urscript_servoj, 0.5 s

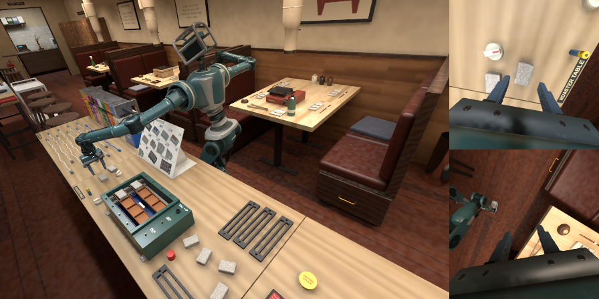R joints 83 117 -68 114 -80 103 -28, 221 -538 279, 1 0 -100, 46 -89 0, 52. L joints 51 74 -57 49 86 -80 138, 386 678 75, 0 -1 -100, 25 97 0, 58. Torso joints 398. Base. Camera -836 1183 814, 46 -71 -54, -87 -49 -9
servoj([1.4510, 2.0385, -1.1833, 1.9943, -1.4033, 1.7961, -0.4915]) # right
rq_move(134) # right
servoj([0.8888, 1.2999, -0.9999, 0.8547, 1.5096, -1.3884, 2.4031]) # left
rq_move(120) # left
set_torso([0.398])
set_base([0.000, 0.000, 0.0000])

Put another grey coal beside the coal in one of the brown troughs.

servoj([1.4509, 2.0378, -1.1827, 1.9945, -1.4033, 1.7967, -0.4905]) # right
servoj([0.8696, 1.2805, -1.0011, 0.8284, 1.5139, -1.3632, 2.3697]) # left
set_base([0.000, 0.000, 0.0002])
